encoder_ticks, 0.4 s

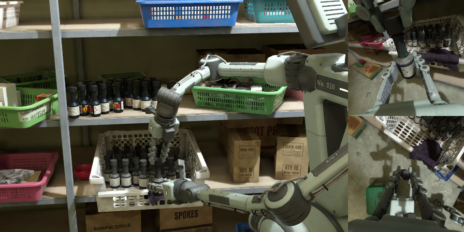R joints 80 65 -88 113 65 -100 -51, 495 -382 275, 6 -40 -91, -99 -15 1, 27. L joints 48 -9 -91 60 -133 -1 3, 498 -398 172, 26 -94 -24, -96 -27 0, 37. Torso joints 216. Camera 867 945 808, -30 -91 -27, -95 31 -2
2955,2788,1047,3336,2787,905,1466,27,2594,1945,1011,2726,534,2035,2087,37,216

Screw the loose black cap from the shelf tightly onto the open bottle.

2956,2727,1061,3220,2871,832,1731,21,2595,1946,1011,2728,535,2036,2088,34,215
